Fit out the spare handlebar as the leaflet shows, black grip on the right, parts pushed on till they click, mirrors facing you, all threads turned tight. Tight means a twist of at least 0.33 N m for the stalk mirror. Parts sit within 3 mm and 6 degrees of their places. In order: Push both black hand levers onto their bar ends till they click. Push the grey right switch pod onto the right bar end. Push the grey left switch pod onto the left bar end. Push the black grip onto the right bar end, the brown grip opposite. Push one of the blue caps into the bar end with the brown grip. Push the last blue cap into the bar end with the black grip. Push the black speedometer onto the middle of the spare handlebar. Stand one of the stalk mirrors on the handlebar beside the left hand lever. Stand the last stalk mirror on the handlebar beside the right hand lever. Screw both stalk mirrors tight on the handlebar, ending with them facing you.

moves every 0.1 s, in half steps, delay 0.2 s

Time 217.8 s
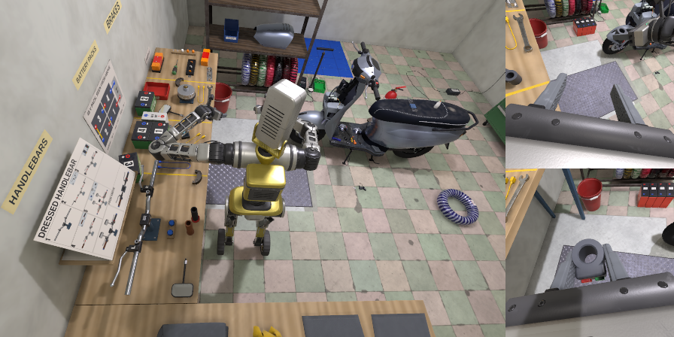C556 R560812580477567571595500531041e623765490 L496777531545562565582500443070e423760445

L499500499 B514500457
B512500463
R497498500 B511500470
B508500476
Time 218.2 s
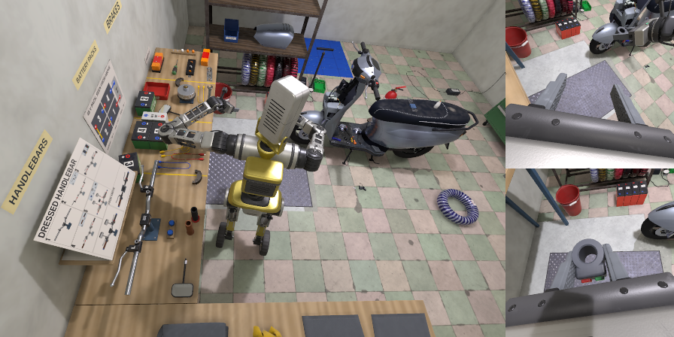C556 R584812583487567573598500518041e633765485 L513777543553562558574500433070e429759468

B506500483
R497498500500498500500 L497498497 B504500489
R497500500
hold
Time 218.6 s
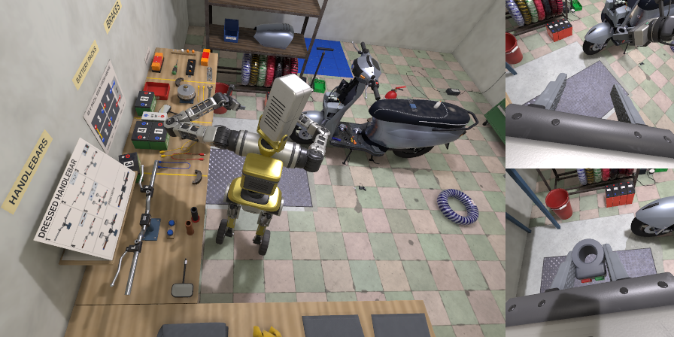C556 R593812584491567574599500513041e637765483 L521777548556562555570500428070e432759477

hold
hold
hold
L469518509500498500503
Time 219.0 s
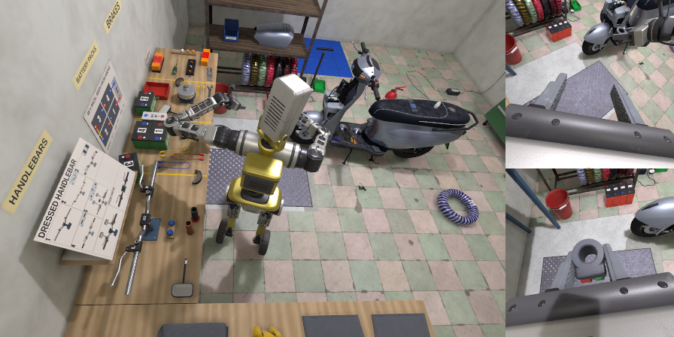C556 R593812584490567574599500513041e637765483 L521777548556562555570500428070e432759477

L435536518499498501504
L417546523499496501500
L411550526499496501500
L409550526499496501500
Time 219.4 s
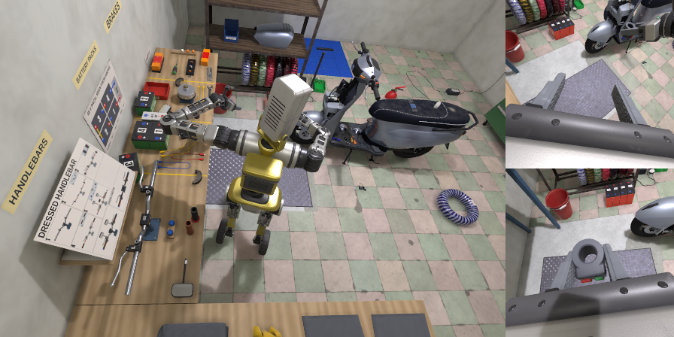C556 R593812584490567574599500513041e637765483 L509783551555562555571500430074e427746470

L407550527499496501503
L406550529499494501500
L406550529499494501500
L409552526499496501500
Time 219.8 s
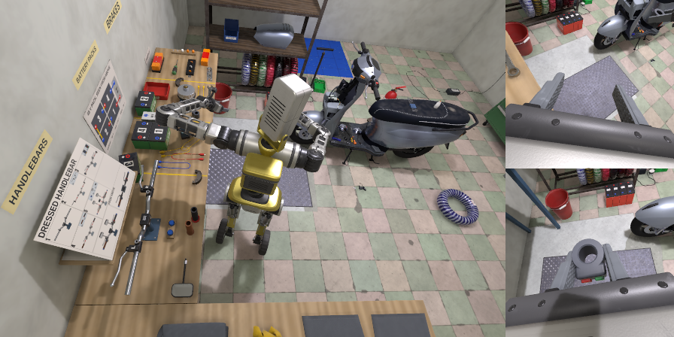C556 R593812584490567574599500513041e637765483 L489795557552564556574499432077e426733468

L410552524499496501504
L409552526499496504500
L409550526499496504500
L409552526499496501500
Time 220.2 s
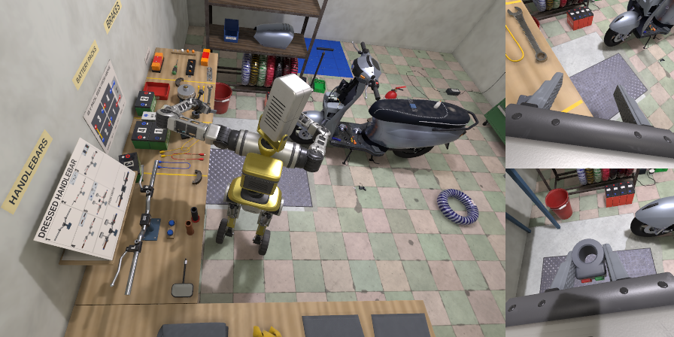C556 R593812584490567574599500513041e637765483 L468806563550565557576500435081e426739468

L410552524499496501503
L416548524499496501500
L427540521499496501500
L456524511
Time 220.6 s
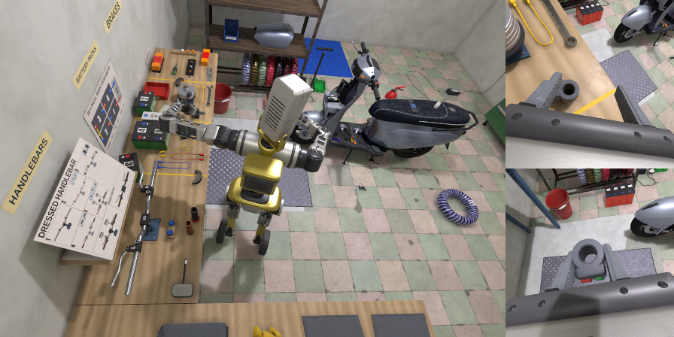C556 R593812584490567574599500513041e637765483 L449817569548566558578499437084e428751471

L486506503500498503500
hold
hold
hold
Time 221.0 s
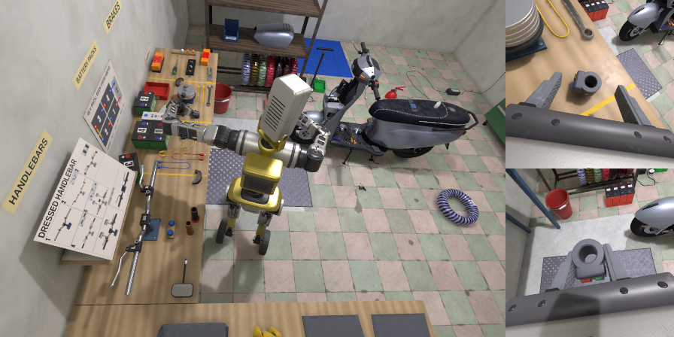C556 R593812584490567574599500513041e637765483 L443820570546567558578500438084e429755473

L501502499500502500513
L506500494500510500500
L510500490500516500513
L511500486500520500500
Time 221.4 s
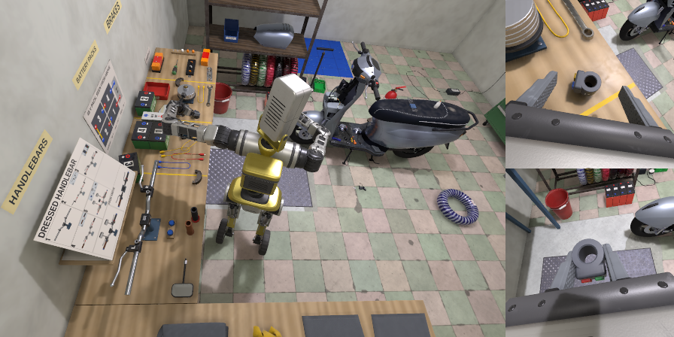C556 R593812584490567574599500513041e637765483 L444820569548567557576500435097e429755473

L511500486500520500500
L507498493500512500500
hold
L500500500
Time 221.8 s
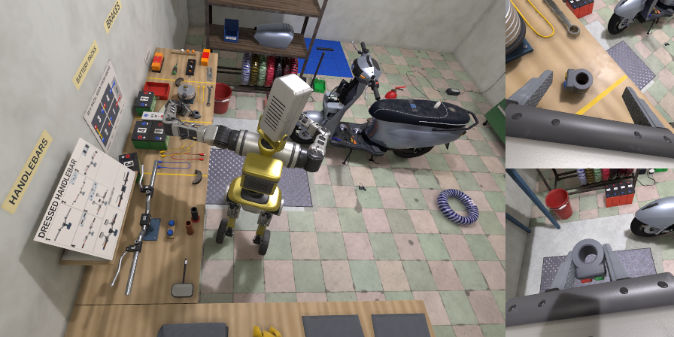C556 R593812584490567574599500513041e637765483 L446820567555567550568500426110e430757474

hold
L500504503500498500500
L499520516500490500500
L498536528500482500500
L501544531500482500500
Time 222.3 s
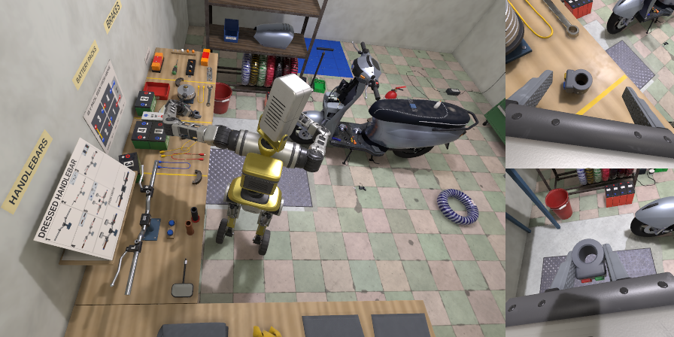C556 R593812584490567574599500513041e637765483 L446822568553567552570500428110e431758475

L505546527500486500500
L509542520
L510536515
L507522510
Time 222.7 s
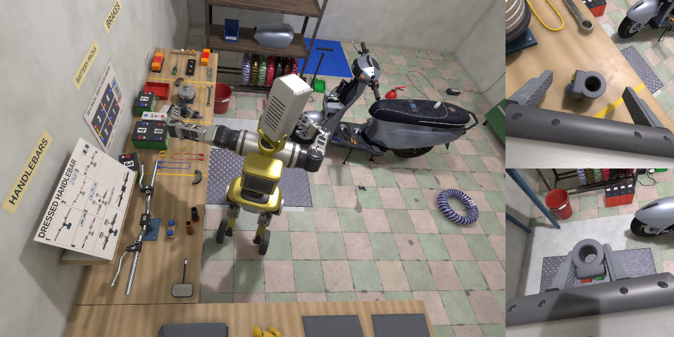C556 R593812584490567574599500513041e637765483 L447832574548567557577500436110e435766479

L503508503
hold
L500500500501500501460
L500500500500500500460
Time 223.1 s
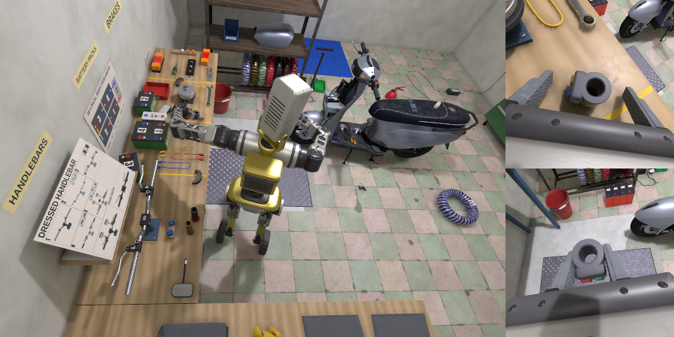C556 R593812584490567574599500513041e637765483 L448835575548567557577500436110e437768480

L500498500500500500460
L500498500500500500460
L499500499500500500460
L500500500500500500490
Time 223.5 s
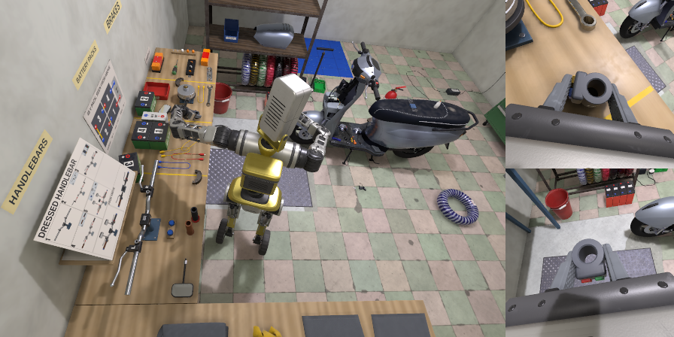C556 R593812584490567574599500513041e637765483 L448835575548567557577500436053e437768480

L500498500500500500490
L500482500500500500490
L500462500
L499454499
L499456499
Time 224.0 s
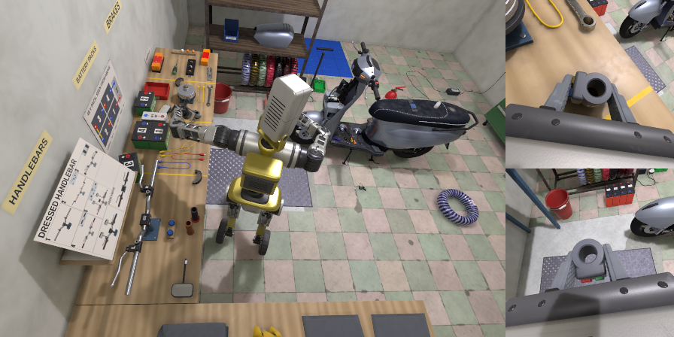C556 R593812584490567574599500513041e637765483 L447832576548567557577500436053e435766479

L500474500
hold
L501498501
hold
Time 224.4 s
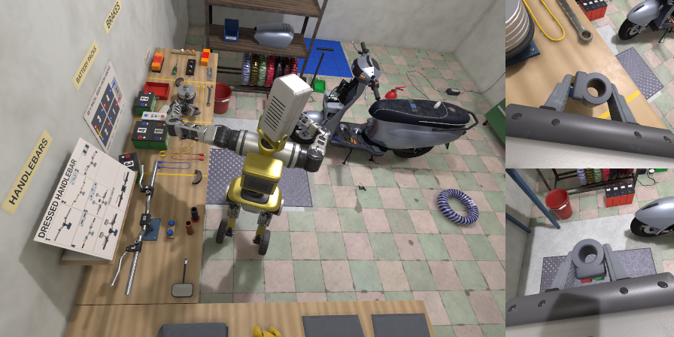C556 R593812584490567574599500513041e637765483 L447825575548567557577500436053e433762478

R503498500501500501500 L501496499499498499500
R520490500503500511500 L510476496490492493500
R540480499505500521500 L521454492481484485500
R552472498505500527500 L525442491477482481500
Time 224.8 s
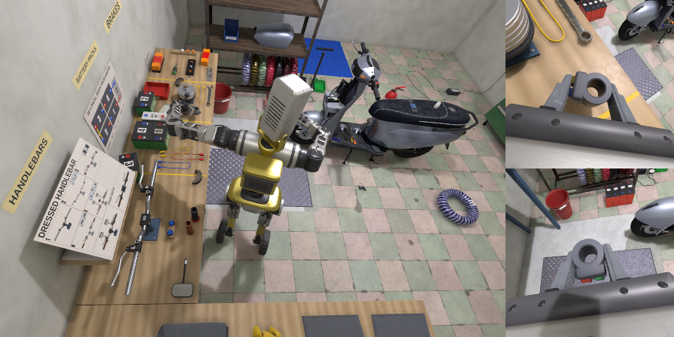C556 R593812584489566574599501513041e639765482 L448824575548567557578498437053e433760477

R554472499506500528500 L525444491474482481500
R552470498508500530500 L524444492474482481500
R554472496508500530500 L525444491476480479500
R554472490506500528500 L527442490477480481500
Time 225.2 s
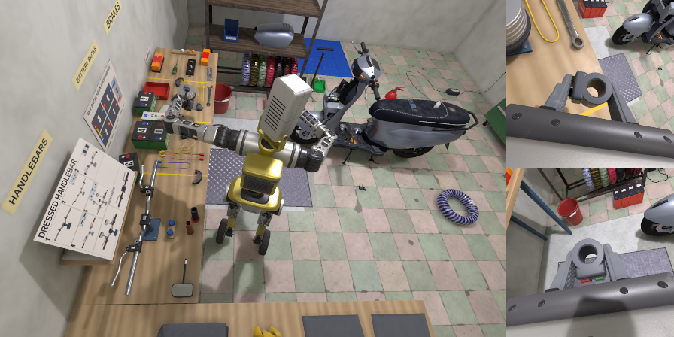C556 R605806584477560577597521513041e649765476 L453812573550570551584477450053e430752476

R552476483506502528500 L528444491477482481500
R550478476506502528500 L527444492476482479500
R549480469506500531500 L525442491474480481500
R547482459506500531500 L525442491474480481500
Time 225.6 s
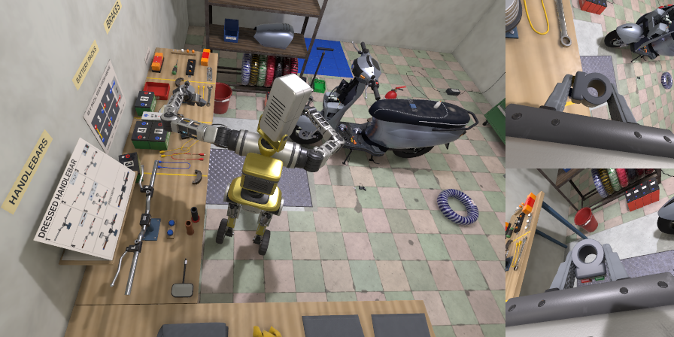C556 R616800581465549580590541514041e658765467 L459799571553571545585457469053e429748475

R546484452506500528500 L527444492477482481500
R546484447506500528500 L527444492477482481500
R544486443508500530500 L527442492476480479500
R545486441508500530500 L527442492476480479500
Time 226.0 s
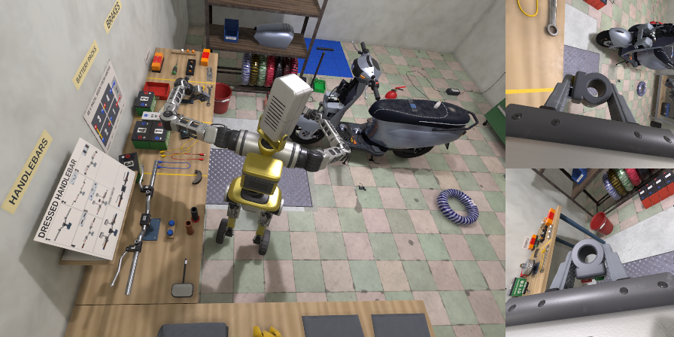C556 R627796572456537582579559516041e665771454 L465787570557571540580441491053e429746475

R545486441508500530500 L528442491477482481500
R544486443508500530500 L527442492477482481500
R544484443506500528500 L527442492474480481500
R547484442506500528500 L527444492474480481500
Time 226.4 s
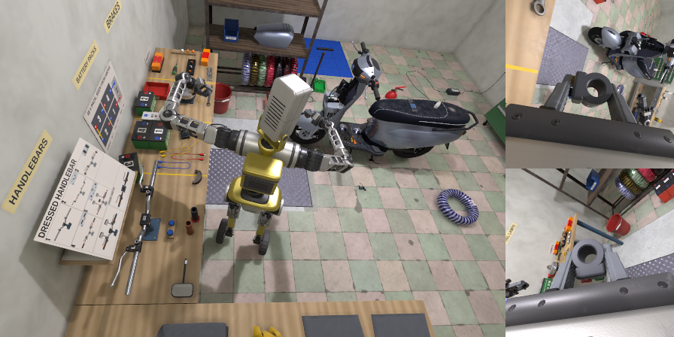C556 R637794559450521584564575519041e667778439 L471774568562569536570430514053e430745477

R548484441508500530500 L527444492477482481500
R545486441506500531500 L527442492477482481500
R547486442506500531500 L527442492476480479500
R547486442508500530500 L527442492476480479500
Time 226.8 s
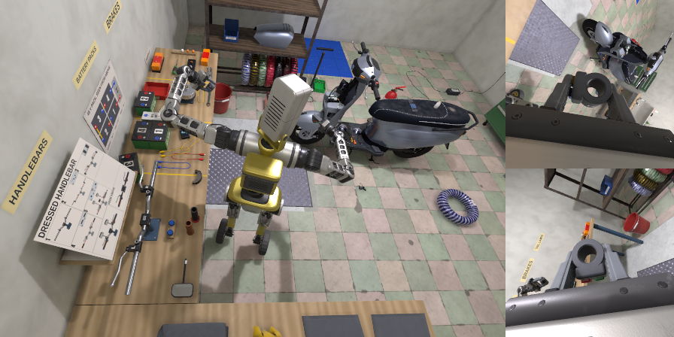C556 R648790545447506585546586523041e667782426 L477761566567566533555425537053e431745480

R548486441506500528500 L527442492476482479500
R548486441506500528500 L525440494476482482500
R548486444508500530500 L525440494476480482500
R544488448506500528500 L525442494476480479500
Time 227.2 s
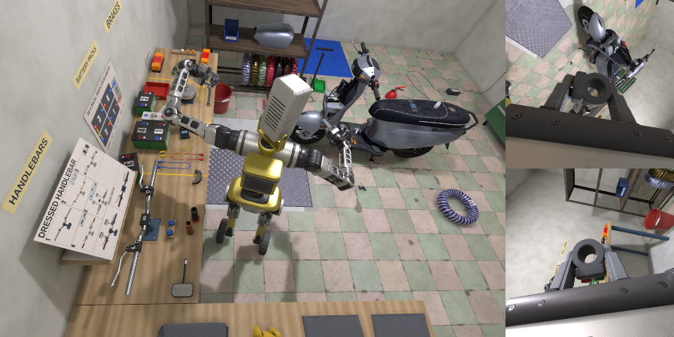C556 R658787532448490585526593527041e666784416 L483748564572562531537427558053e433744483

R537488453505500524500 L524446492477482481500
R522492471503500514500 L515468495486490489500
R507498493 L506490500
hold
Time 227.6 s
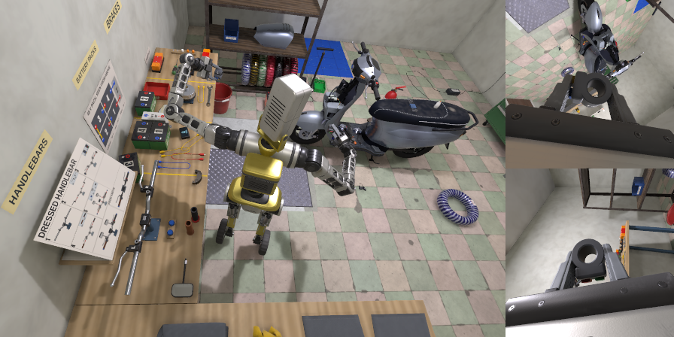C556 R668784521451477584508595531041e664784410 L488736563576557531519435574053e434743486

hold
hold
hold
B497500504
B489500514
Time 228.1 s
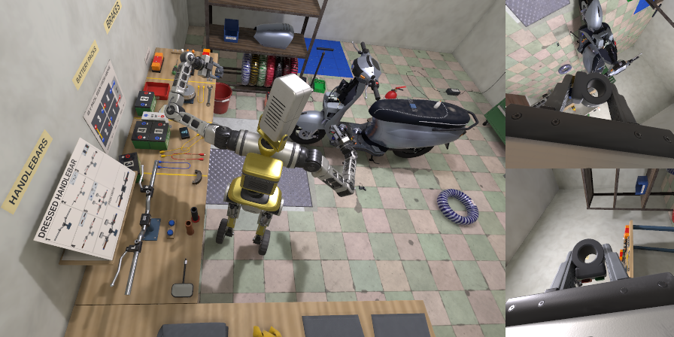C556 R668784521451476584507595532041e664785411 L488736563576557531518435574053e434743486

B478499528
R497496497 L494496494 B466499542
L494496494501498499500 B457498554
B450497563
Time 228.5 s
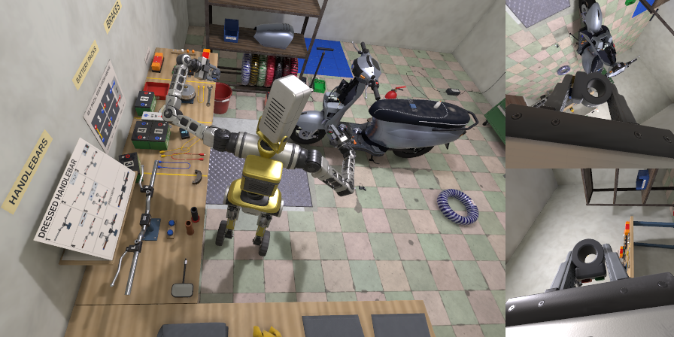C556 R660785522446476581505595532041e663785411 L479736553574557535514436575053e428743468

R499500499 L498498496 B446497568
R500500500 B444497570
B445496570
B448496566
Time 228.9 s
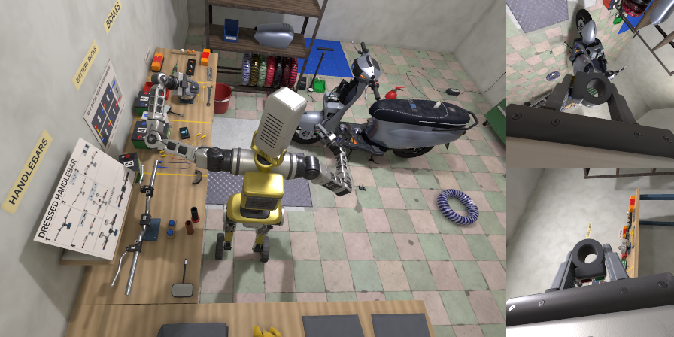C556 R635784519431476569499595532041e659785412 L450736514566556550498435576053e417743419

B455497558
B463498547
R501502501 L502502504 B473499535
L503502506 B484500521
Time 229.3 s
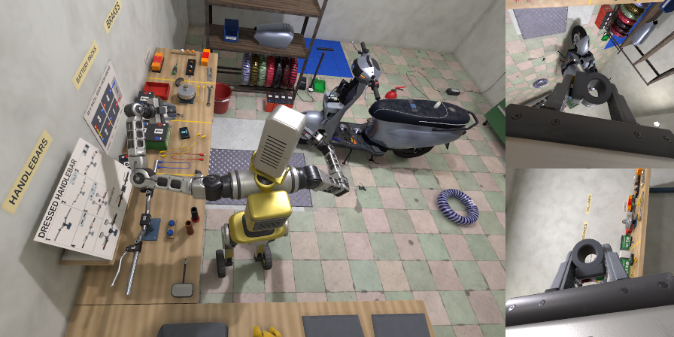C556 R611784512420476554493595532041e657785412 L431736471555556562483435574053e417743374

B495500508
R503502503 L502502507 B500500505
B501500511
B500500520
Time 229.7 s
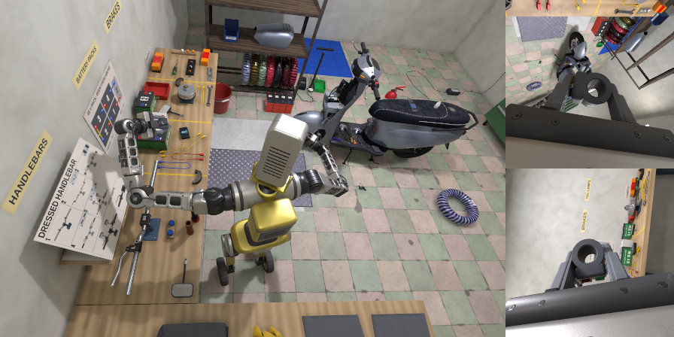C556 R605784510417476550491595531041e656785412 L428736459551556565479435573053e418743365

R497498497 L497498494 B500500528
R497500500 B500500535
B499500542
B499500549
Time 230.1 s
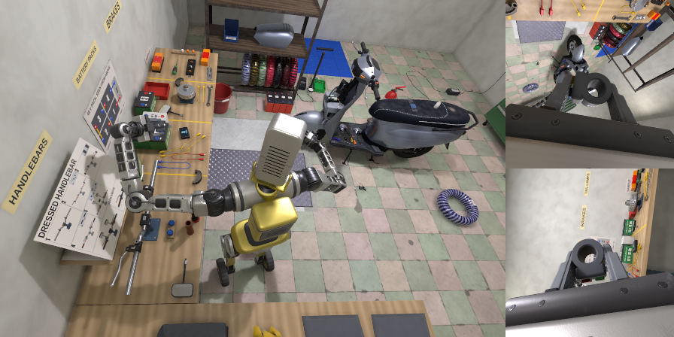C556 R595784514413476544489595531041e652785421 L422736451547556568474435572053e418743355

R499498499 B500500555
L499500499 B500500560
R499500501 B500500565
B500500569
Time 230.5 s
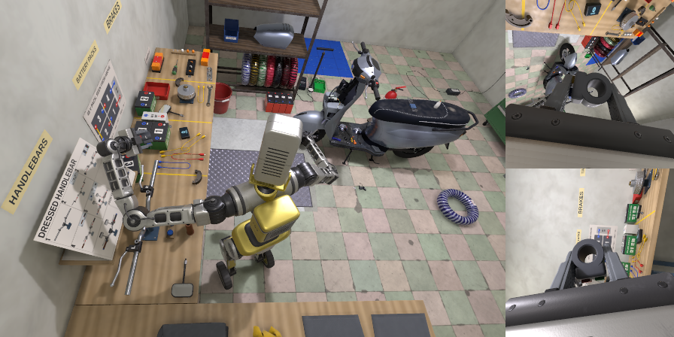C556 R571784519408476530484595528041e641785437 L410736430536556574464435567053e422743333

B500500573
B500500577
B500500579
R499500499 L500500497 B500500580
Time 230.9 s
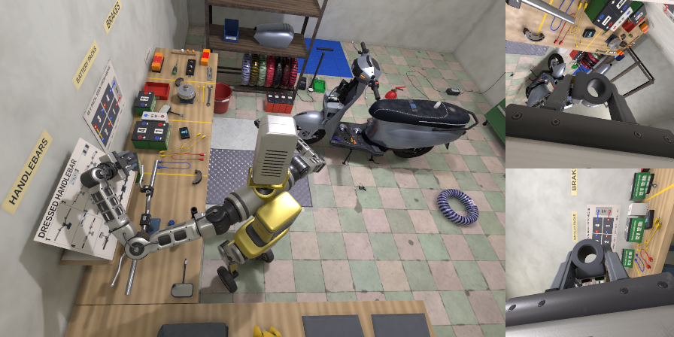C556 R537784520403476509479595524041e623785455 L399736398519556580450435557053e433743305

B500500581
B500500582
B500500582
B500500580
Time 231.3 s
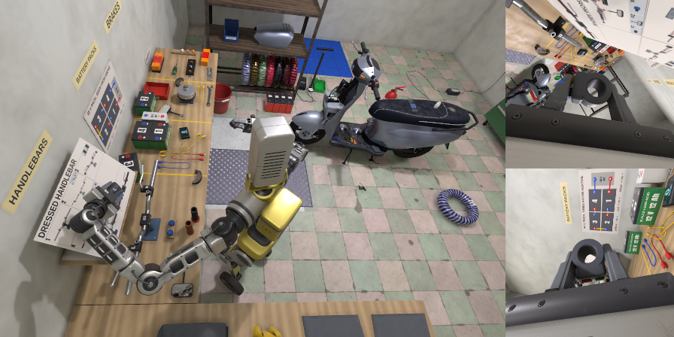C556 R499784512404476485473595518041e598785471 L396736359498556583437435543053e451743278

B500500578
B500500575
B500500572
B500500568
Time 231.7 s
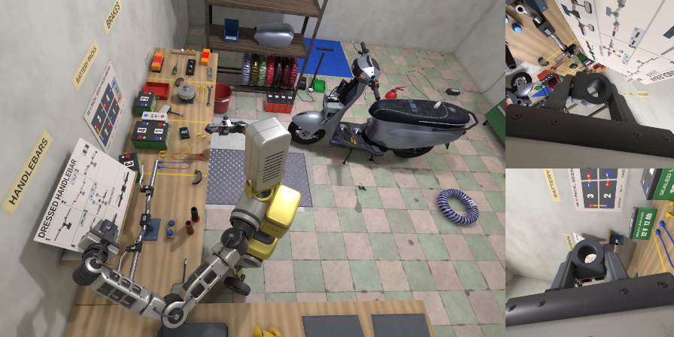C556 R465784495411476462470595511041e571785479 L402736322478556580429435526053e475743257

R501500501 B500500563
L499498501 B500500558
B500500552
R501500501 B500500546
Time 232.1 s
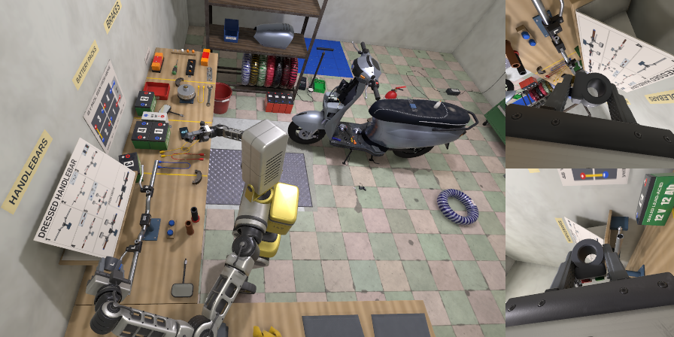C556 R440784475420476444468595505041e548785481 L414736293462556573425435511053e498743245

B500500540
R501498501 L500500503 B500500533
B500500525
R500500503 B500500517
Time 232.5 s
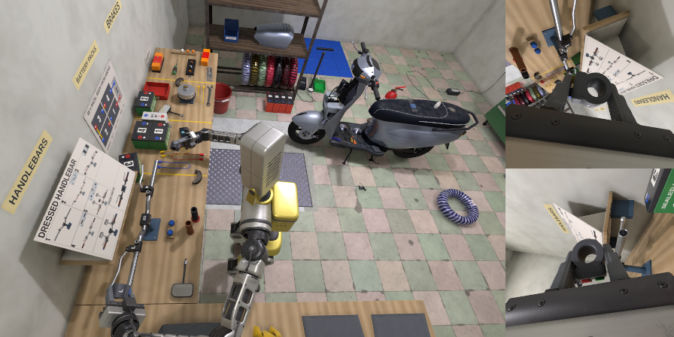C556 R426784460429476434468595500041e534785480 L425736275453556568424435501053e513743239

L499500501 B500500510
R501500501
hold
hold
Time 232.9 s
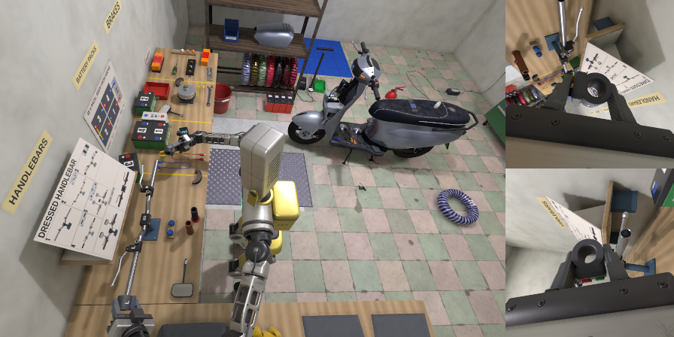C556 R422784454432476431468595499041e530785480 L429736270450556565424435497053e518743238

hold
R487510502500500492500 L492532500500500494500
R475520503500500486500 L482566502501500490500
R469524503501502482500 L475588503501500487500
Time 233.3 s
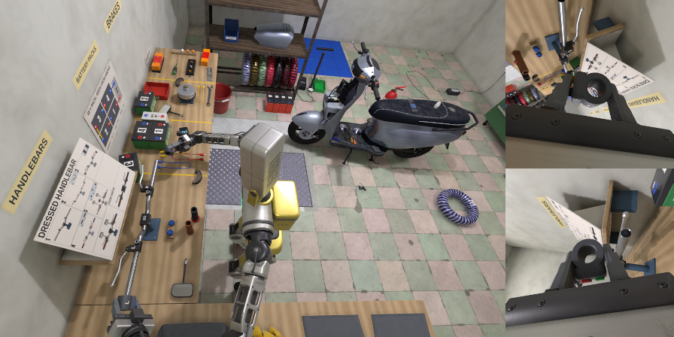C556 R422785454432476431468595499041e529784480 L429736270450557565424435498053e517744238

R468526502501502479500 L473596502500502486500
R466526504500502480500 L473598502498502484500
R468526505501502482500 L473600502498500484500
R469528503501500479500 L475600503500500486500
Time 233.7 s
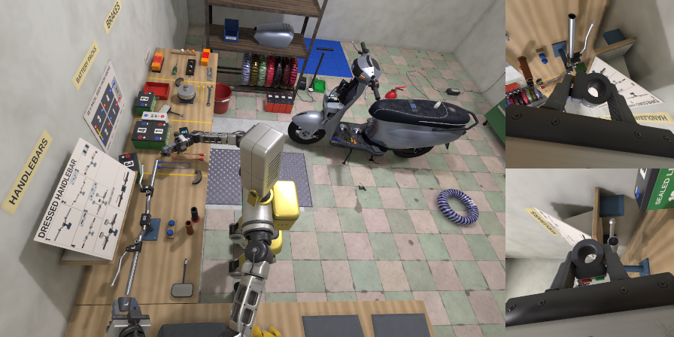C556 R415790455429487431482598499041e523782481 L423756270457561566417444498053e514749240

R470526502501500479500 L475598503501500484500
R472522495500502483500 L473598502501500484500
R477518489501502487500 L473598502500500486500
R488510480501500493500 L473598502498500484500
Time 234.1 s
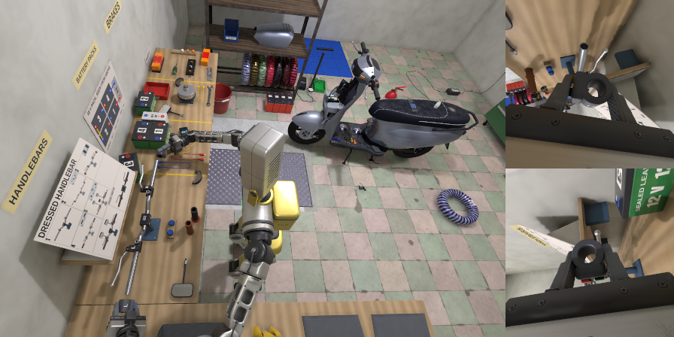C556 R408796455427498432497600500041e517781480 L417778271465566566411454498053e506755244

R497502477 L476592505500500486500
R501500484 L483560520500500492500
L492530531498500496500
L498508523
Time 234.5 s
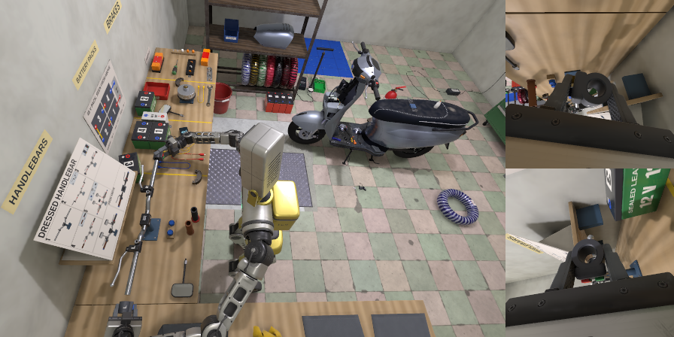C556 R406798451427502432502600500041e516781480 L412799272472569567407464499053e498761251

L500500508
hold
hold
R500502497 L500500503
